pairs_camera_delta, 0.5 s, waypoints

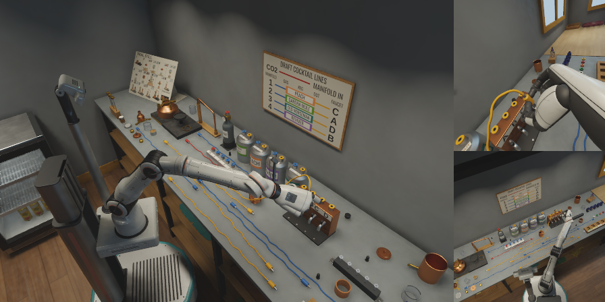R 347 193 1308, 50 16 85, 78 34 -52, 3, tips 25 49 154, 26 82 157, 9 65 88, -15 62 79, -32 60 72. Base. Camera 2029, -6 -79 -61

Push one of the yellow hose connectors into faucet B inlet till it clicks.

position x=-1 y=-2 z=+1 grip=-3 thumb thumb_x=+1 thumb_y=+12 thumb_z=-6 index index_x=+2 index_y=-12 index_z=-6 middle middle_x=+0 middle_y=+0 middle_z=+0 ring ring_x=+0 ring_y=+0 ring_z=-1 little little_x=+1 little_y=+0 little_z=+0 | base forward=-16 left=+30 turn_left=+0.0
